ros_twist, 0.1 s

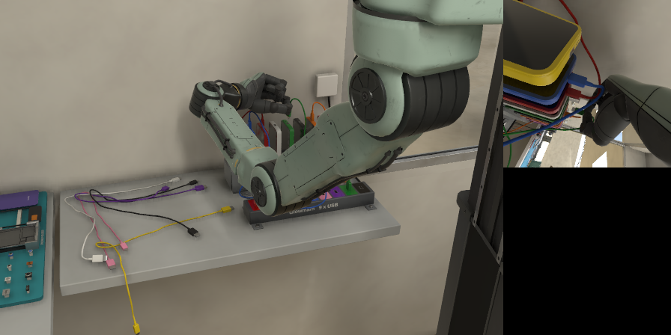R 150 -703 1057, -96 -6 -29, 3 -99 12, 0, tips 23 47 129, 26 61 131, 8 54 75, -14 51 67. Camera 285 672 1612, -2 -88 -47, -100 2 -1

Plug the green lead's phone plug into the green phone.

twist: {linear: {x: 0.016, y: 0.003, z: 0.008}, angular: {x: 0.00, y: 0.26, z: -0.42}}
gripper: {position: 0.000}
thumb: {thumb_x: 0.010, thumb_y: 0.030, thumb_z: -0.020}
index: {index_x: 0.009, index_y: -0.020, index_z: -0.020}
middle: {middle_x: 0.000, middle_y: 0.000, middle_z: 0.000}
ring: {ring_x: 0.000, ring_y: 0.000, ring_z: 0.000}
